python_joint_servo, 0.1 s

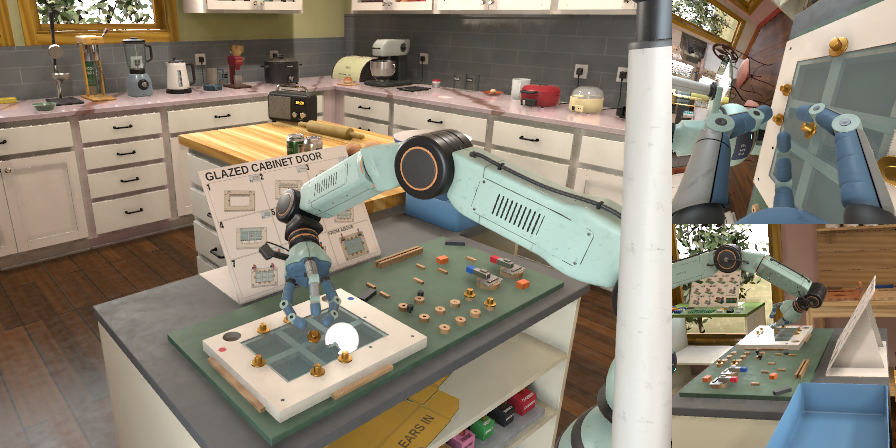R joints -8 60 54 34 109 33, 452 203 89, -76 44 -48, 43 -23 -87, 32, tips 0 -24 147, 21 12 147, -21 12 147. Torso joints 274. Base. Camera -227 728 586, 71 -60 -35, -64 -77 0
arm.servo_j([-0.138, 1.052, 0.944, 0.593, 1.894, 0.577])
arm.gripper.move(0.032)
arm.move_thumb(0.000, -0.024, 0.147)
arm.move_index(0.021, 0.012, 0.147)
arm.move_middle(-0.021, 0.012, 0.147)
torso.move(0.274)
base.move(0.000, 0.000, 0.000)

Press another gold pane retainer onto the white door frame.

arm.servo_j([-0.165, 0.970, 1.033, 0.512, 1.784, 0.500])
arm.gripper.move(0.025)
arm.move_thumb(0.000, -0.021, 0.147)
arm.move_index(0.018, 0.010, 0.147)
arm.move_middle(-0.018, 0.011, 0.147)
